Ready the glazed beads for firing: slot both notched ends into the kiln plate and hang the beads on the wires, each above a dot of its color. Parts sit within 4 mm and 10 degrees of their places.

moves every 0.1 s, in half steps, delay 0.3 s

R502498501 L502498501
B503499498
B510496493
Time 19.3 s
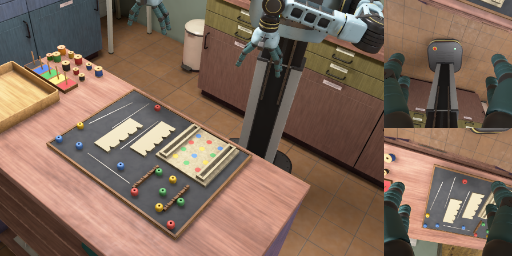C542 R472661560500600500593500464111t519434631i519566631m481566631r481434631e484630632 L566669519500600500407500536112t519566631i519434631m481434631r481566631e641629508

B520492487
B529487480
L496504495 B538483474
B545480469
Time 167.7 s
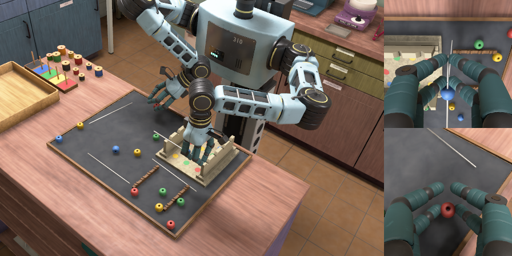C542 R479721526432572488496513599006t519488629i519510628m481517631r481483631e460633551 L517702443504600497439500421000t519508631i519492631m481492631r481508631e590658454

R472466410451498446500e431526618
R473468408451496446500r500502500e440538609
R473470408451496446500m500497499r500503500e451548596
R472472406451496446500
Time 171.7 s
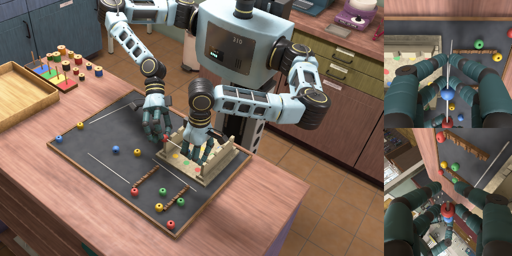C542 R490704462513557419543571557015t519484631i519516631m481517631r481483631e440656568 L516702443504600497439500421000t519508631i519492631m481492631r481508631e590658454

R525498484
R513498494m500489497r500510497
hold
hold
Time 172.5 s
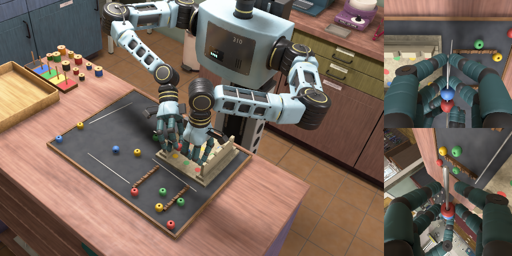C542 R498704456513557419543571556015t519484631i519516631m481517632r481483632e444658559 L516702443504600497439500421000t519508631i519492631m481492631r481508631e590658454

hold
Rm500488496
hold
Rr500511496
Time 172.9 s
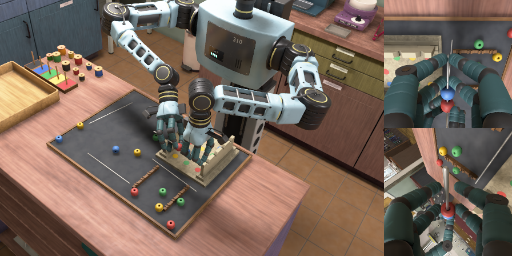C542 R498704456513557419543571556015t519484631i519516631m481517632r481483631e444658559 L516702443504600497439500421000t519508631i519492631m481492631r481508631e590658454

Rm500488495
hold
hold
Rm500488495
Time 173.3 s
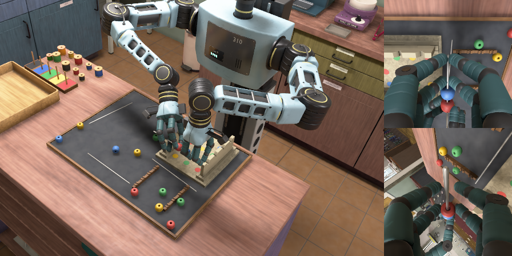C542 R498704456513557419543571556015t519484631i519516631m481517632r481483631e444658559 L516702443504600497439500421000t519508631i519492631m481492631r481508631e590658454

Rr500511495
Rm500487495
hold
hold
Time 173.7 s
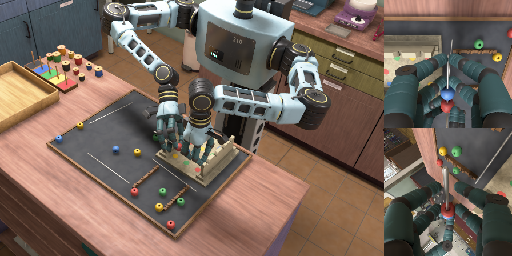C542 R498704456513557419543571556015t519484631i519516631m481517631r481483631e444658559 L516702443504600497439500421000t519508631i519492631m481492631r481508631e590658454

hold
Rt500493500i500507500m500494496r500505497
R501498502499500498500t500492500i500509500m500497496r500502497
Rt500493500m500498497r500501498e500494500
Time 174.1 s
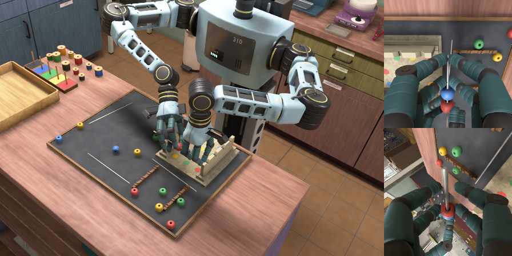C542 R498704456513557419543571556015t519484631i519516631m481517631r481483631e444658559 L516702443504600497439500421000t519508631i519492631m481492631r481508631e590658454

Ri500504500m500499498r500500498
R498494509m500500499r500499499
R497490518501500502500m500501500r500499500
R491480534m500502501r500498501
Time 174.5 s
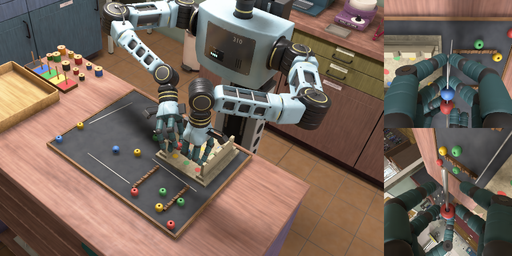C542 R498704456514556419543570556031t519476631i519524631m481518629r481481629e444657559 L516702443504600497439500421000t519508631i519492631m481492631r481508631e590658454

R483474549m500504501r500496502
R467470564m500505502r500496502
R454470576500498500500m500505502e471476586
R441472582r500498501
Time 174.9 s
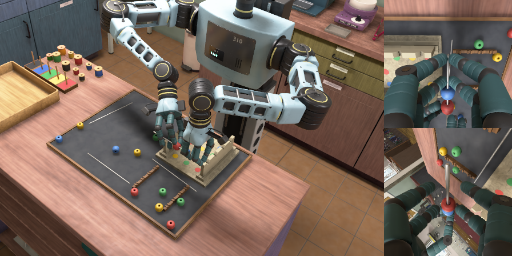C542 R497702460513557419543571556032t519476631i519524631m481520629r481479630e442655563 L516702443504600497439500421000t519508631i519492631m481492631r481508631e590658454

R433476584501496502500
R432484572504490505500
R433494557506480513500
R439506533511466522500
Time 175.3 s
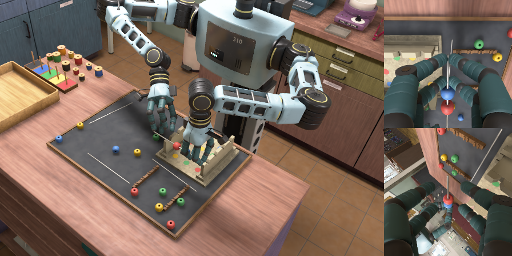C542 R489698471514557419542571556032t519476631i519524631m481524631r481476631e438653575 L516702443504600497439500421000t519508631i519492631m481492631r481508631e590658454

R445514512513454530500
R451520496512444534500
R457524488513438538500
R460526485513436538500
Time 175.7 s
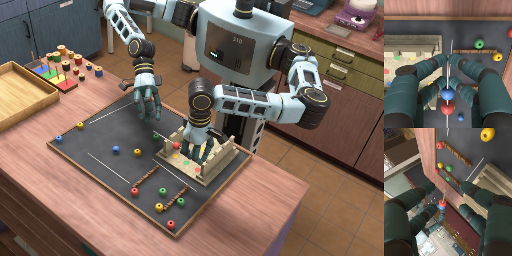C542 R477698480520562425524571566032t519476631i519524631m481524631r481476631e436649591 L516702443504600497439500421000t519508631i519492631m481492631r481508631e590658454

R464528485513434538500
R466528485513434538500
R468530484514434540500
R468530484514436540500e516500428
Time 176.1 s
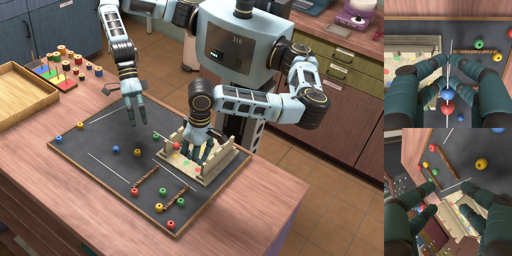C542 R469703478530573439484567573032t519476631i519524631m481524631r481476631e436651585 L516702443504600497439500421000t519508631i519492631m481492631r481508631e590658454

R468530484514436542500e520502425
R471530486514438540500e524498426
R471532488514436540500
R473532487514436540500
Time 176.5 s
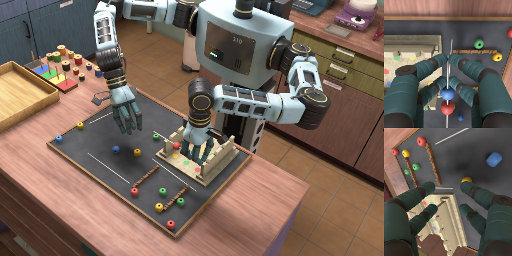C542 R464708475532585458444553564032t519476631i519524631m481524631r481476631e438652574 L516702443504600497439500421000t519508631i519492631m481492631r481508631e590658454

R474534489514436542500
R474536489514438542500
R474536491514438540500
R477534492513442538500
